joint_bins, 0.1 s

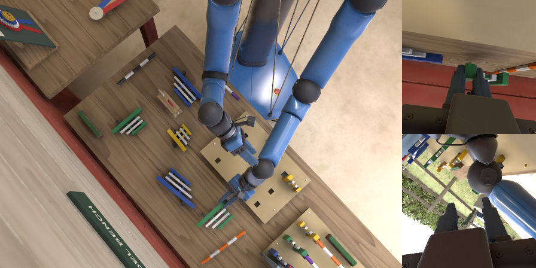R joints 4 24 124 46 -105 97, 568 -95 284, 48 66 -58, -74 -5 -67, 40. L joints -27 40 51 22 -42 150, 720 -166 53, 55 -55 -62, 72 69 2, 15. Torso joints 619. Base. Camera 728 -261 1506, -18 -1 -98, -5 100 0

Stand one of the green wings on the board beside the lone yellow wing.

128 128 128 128 128 128 108 135 119 153 138 110 106 0 128 128 128 128
